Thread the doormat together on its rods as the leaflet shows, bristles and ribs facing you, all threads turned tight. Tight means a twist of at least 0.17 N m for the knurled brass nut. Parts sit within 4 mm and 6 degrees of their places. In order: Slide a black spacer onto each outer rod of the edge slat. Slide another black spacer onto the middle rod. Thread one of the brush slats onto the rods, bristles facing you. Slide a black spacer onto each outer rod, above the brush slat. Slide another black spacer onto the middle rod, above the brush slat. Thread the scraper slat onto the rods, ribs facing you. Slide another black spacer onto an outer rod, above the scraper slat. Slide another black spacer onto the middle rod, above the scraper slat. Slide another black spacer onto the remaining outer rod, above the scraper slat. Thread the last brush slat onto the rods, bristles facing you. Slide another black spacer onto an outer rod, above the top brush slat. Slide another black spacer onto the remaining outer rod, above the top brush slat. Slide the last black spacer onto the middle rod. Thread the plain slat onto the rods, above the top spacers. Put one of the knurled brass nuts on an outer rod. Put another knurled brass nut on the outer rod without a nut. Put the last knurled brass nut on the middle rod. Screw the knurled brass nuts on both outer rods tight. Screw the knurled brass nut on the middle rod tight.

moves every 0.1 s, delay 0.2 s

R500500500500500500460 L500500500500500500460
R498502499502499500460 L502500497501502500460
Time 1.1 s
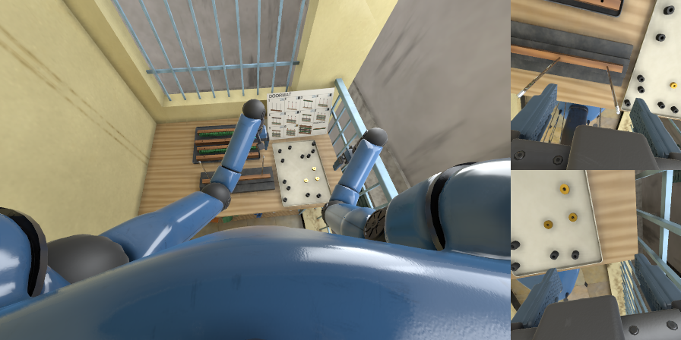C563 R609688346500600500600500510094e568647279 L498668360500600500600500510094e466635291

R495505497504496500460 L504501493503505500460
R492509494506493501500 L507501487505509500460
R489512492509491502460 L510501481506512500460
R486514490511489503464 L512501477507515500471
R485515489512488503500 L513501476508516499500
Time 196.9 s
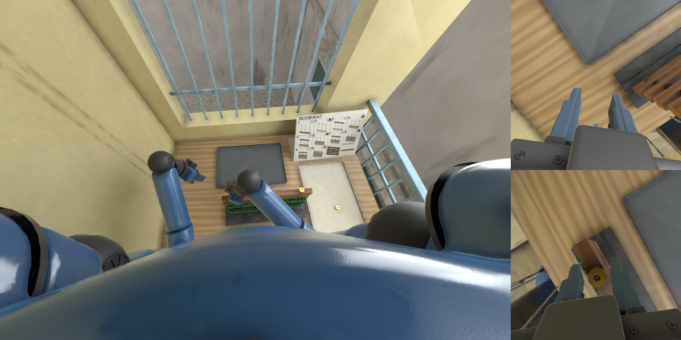C563 R473678306464593509525500597035e551653252 L437674328520595524577500436036e443653244

hold
hold
R504490499
R510481499
R522480507500502500500
R534486516500503500503
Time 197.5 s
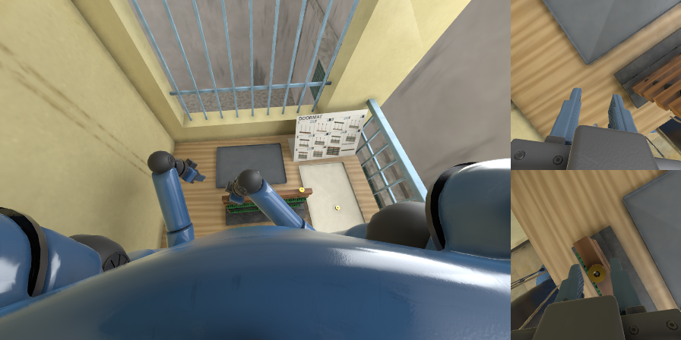C563 R475674305464593509525500597035e551653252 L437674328520595524577500436036e443653244

R543495522500504500500
R548502525500506500500
R550508525500506500500
R550510524501506500500
R549513521501507499500
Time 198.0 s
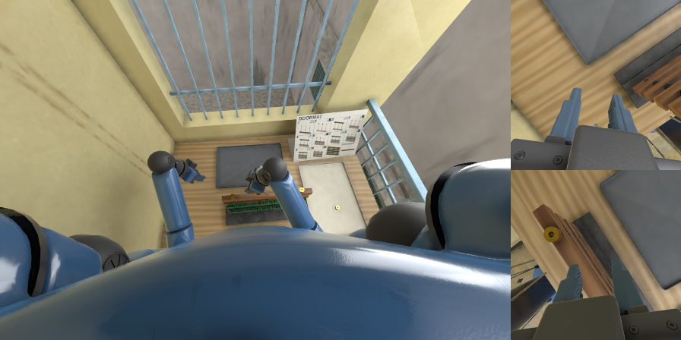C563 R498672317464593512533501595038e554653247 L437674328520595524577500436036e443653244

R550514520500507499500
R551516518500506499500
R551517517501507499500
R551518515501507499500
R552520512500507499500
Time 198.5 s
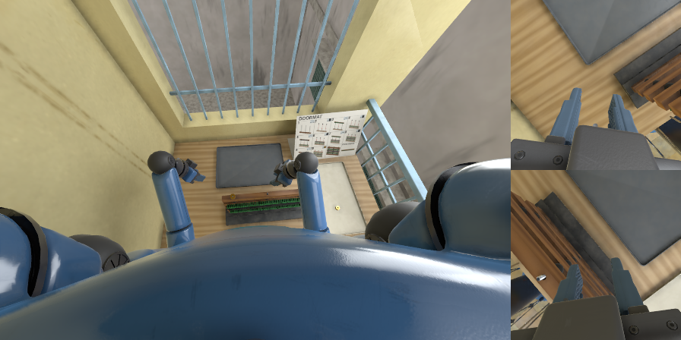C563 R526680327466593516544500590038e552652243 L437674328520595524577500436036e443653244

R552521510500507499500
R552522508500507499500
R551523504500506499500
R551525501500506499500
R550526499500506498500
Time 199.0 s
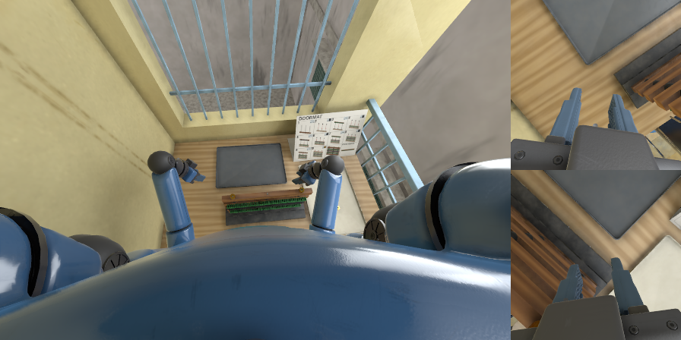C563 R554691332468593520554501584038e549652245 L437674328520595524577500436036e443653244

R550526496500506498500
R549527492500506499500
R547528489500505499500
R546529486500504498500
R545530483499504499500
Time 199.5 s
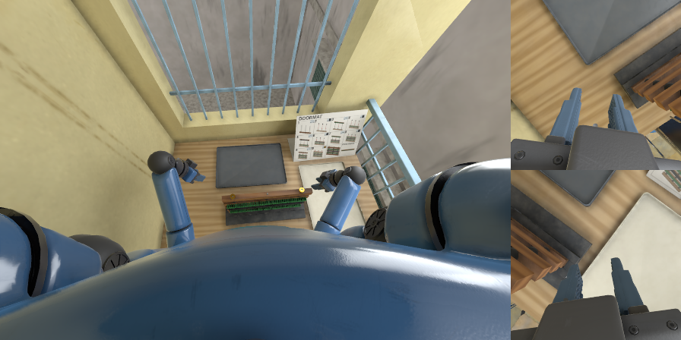C563 R580706329471593523563500578038e550653250 L437674328520595524577500436036e443653244

R544531481499503499500
R542531479500502499500
R541531477
R539530476
R535527478500499499500
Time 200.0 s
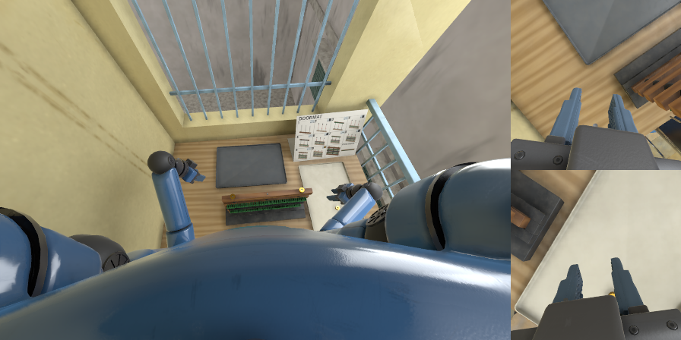C563 R603723318472593525566500575038e557652256 L437674328520595524577500436036e443653244

R529523482500497499500
R522517487
R515511492499498499500
R507505496
hold
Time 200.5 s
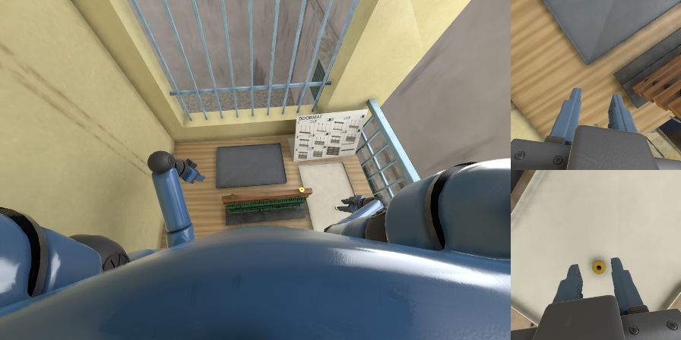C563 R617734309471593524563500577038e568651261 L437674328520595524577500436036e443653244

hold
hold
R499509501
R497519502
R496522503
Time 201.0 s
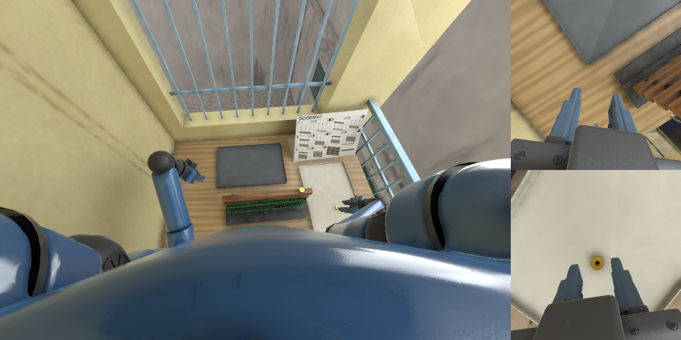C563 R618736309472593523563500578038e569651261 L437674328520595524577500436036e443653244

R496521503
R498516502
R498510501
R499505500
R500501500
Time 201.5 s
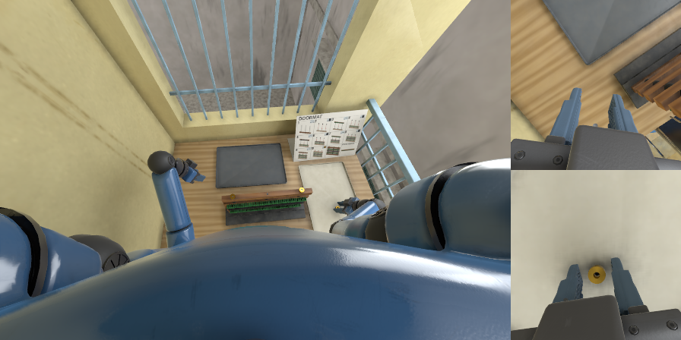C563 R616746310472593523563500578038e573649264 L437674328520595524577500436036e443653244

hold
R500500500500500500462
hold
hold
R500499500
hold
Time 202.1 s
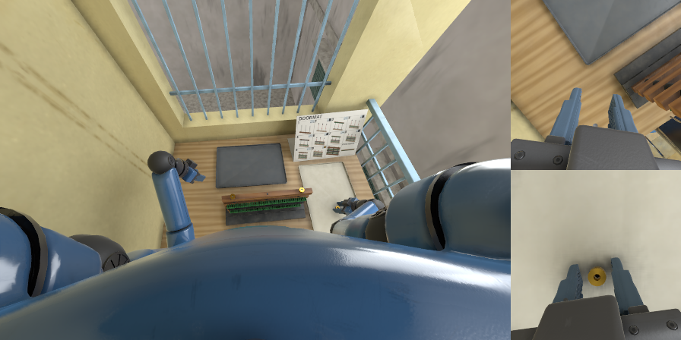C563 R616746310472593523563500578029e573649264 L437674328520595524577500436036e443653244

hold
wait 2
R499490500 L499499503499496500500
R496480502 L498499508499492500500
R483474508500498500500 L497498513499489501500
R470473515500497501500 L496498516498486502500
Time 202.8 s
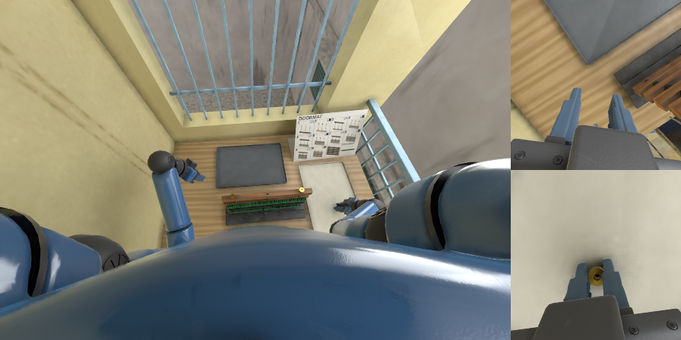C563 R616743311472593523563500577019e569650262 L436674329518595524579500439036e443653246

R461474519500496501500 L495497518497483502500
R458475521501496501500 L495498519497482501500
R456476522501496501500 L495497519498482501500
R456477522500496501500 L496497519498482501500
R456478522500496501500 L496497519497482501500
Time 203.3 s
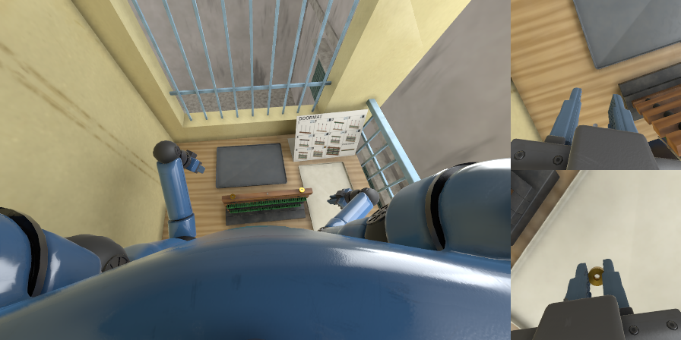C563 R598729320471593522558500581019e556653256 L435673339509597524594500465036e442652255

R456478522501495501500 L496497518497482500500
R455478522501495501500 L496497518497483500500
R455478523500496501500 L496497519497483500500
R455479522500496501500 L496497519497482500500
R456479522501496501500 L496497518497482500500
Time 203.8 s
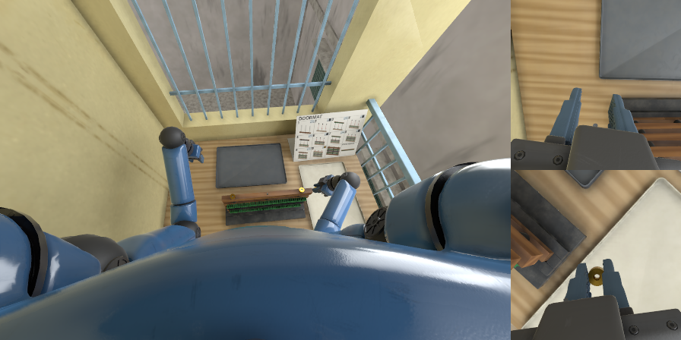C563 R574717332469593519552500586019e551653252 L432672349500598519600500499036e441649268

R455479523501495501500 L496497518497482500500
R455480523500495501500 L496497518498483499500
R455480523500496501500 L497497518498483499500
R455479523500496501500 L497497518497482499500
R455479523500495501500 L497497519497482499500
